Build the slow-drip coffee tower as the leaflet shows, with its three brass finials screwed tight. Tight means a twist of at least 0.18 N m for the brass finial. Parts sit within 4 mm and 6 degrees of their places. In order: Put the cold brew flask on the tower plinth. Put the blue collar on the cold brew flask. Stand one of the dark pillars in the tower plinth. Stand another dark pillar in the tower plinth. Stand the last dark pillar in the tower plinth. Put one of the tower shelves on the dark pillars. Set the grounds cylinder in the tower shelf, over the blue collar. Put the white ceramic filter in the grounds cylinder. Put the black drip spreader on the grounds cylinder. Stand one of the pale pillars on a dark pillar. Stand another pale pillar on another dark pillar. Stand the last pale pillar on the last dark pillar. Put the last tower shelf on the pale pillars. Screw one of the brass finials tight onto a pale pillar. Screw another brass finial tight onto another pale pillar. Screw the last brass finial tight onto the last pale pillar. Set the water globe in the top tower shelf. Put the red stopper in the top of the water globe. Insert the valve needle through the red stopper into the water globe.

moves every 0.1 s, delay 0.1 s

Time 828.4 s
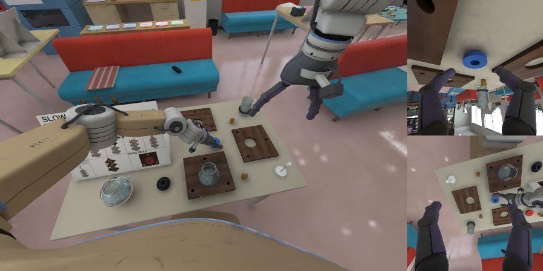C554 R550566315500600500400500507126t500426646i500574647e591492282 L511646348541582540431500572078t500548646i500453647e432566304 E504554

L504518502i500505500
L503514502t500496500i500505500
L501507501t500496500i500505500
Lt500495500i500505500
Lt500495500i500505500
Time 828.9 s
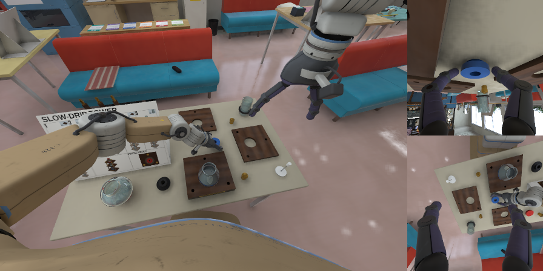C554 R550566315500600500400500507126t500426646i500574647e591492282 L512653350541582540431500572062t500540646i500461647e437570302 E504554

Lt500495500i500505500
Lt500495500i500505500
Lt500495500i500505500
Lt500499500i500502500
Lt500490498i500516497
Lt500481495i500528492
Lt500476493i500535488
